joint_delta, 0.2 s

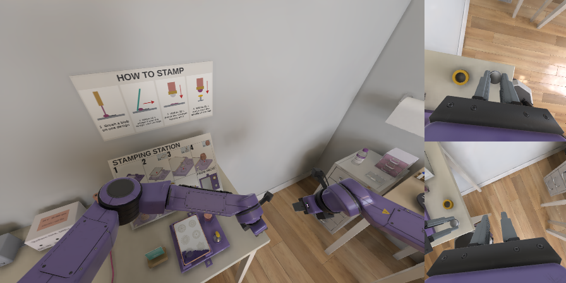R joints 93 93 78 132 52 74 11, 444 -329 918, 40 9 -91, 21 -98 0, 27. L joints 82 1 77 91 52 68 13, 413 -173 835, 16 -34 -93, -90 -43 0, 24. Torso joints 736. Base. Camera 136 -1 1465, 78 -1 -62, -1 -100 0

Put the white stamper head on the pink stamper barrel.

R500500500500499500501500 L509521502525493509524498 B500500500
